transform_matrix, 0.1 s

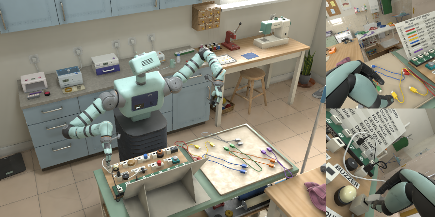R 475 -365 75, 24 -21 -95, 94 -18 28, 3, tips 10 28 104, 13 48 105, 5 38 53. L 427 332 247, 0 -50 -87, -100 0 0, 15, tips 12 -20 104, 13 -59 105, 6 -36 62. Base. Camera 1841 -606 1320, -77 33 -55, 41 91 -2
right matrix: 0.230 0.942 0.244 0.475 0.961 -0.180 -0.208 -0.365 -0.152 0.283 -0.947 0.075; gripper: 0.003; thumb: 0.010 0.028 0.104; index: 0.013 0.048 0.105; middle: 0.005 0.038 0.053
left matrix: 0.005 -1.000 0.000 0.427 -0.867 -0.005 -0.498 0.332 0.498 0.002 -0.867 0.247; gripper: 0.015; thumb: 0.012 -0.020 0.104; index: 0.013 -0.059 0.105; middle: 0.006 -0.036 0.062
base: 0.000 0.000 0.000

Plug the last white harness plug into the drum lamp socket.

right matrix: 0.229 0.942 0.244 0.473 0.961 -0.180 -0.209 -0.366 -0.153 0.283 -0.947 0.075; gripper: 0.000; thumb: 0.014 0.042 0.100; index: 0.016 0.034 0.099
left matrix: 0.005 -1.000 0.001 0.426 -0.866 -0.005 -0.500 0.332 0.500 0.002 -0.866 0.247; thumb: 0.013 -0.020 0.104; middle: 0.005 -0.037 0.061
